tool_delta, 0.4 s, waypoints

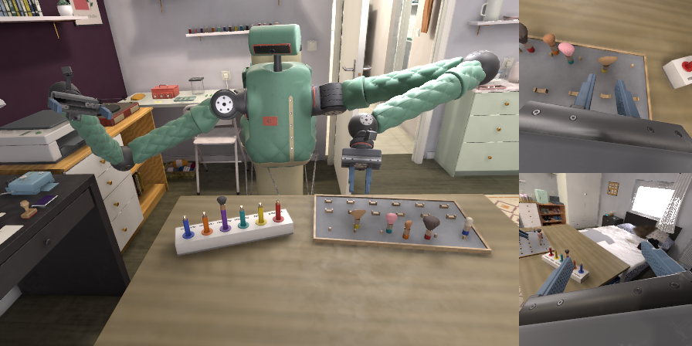R -481 204 805, 66 7 -74, -68 -37 -64, 110. L 265 460 767, -20 64 -74, -96 0 26, 33. Base. Camera 555, -2 46 89, 100 5 0

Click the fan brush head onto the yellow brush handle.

R500500500 L490501590 B500500500
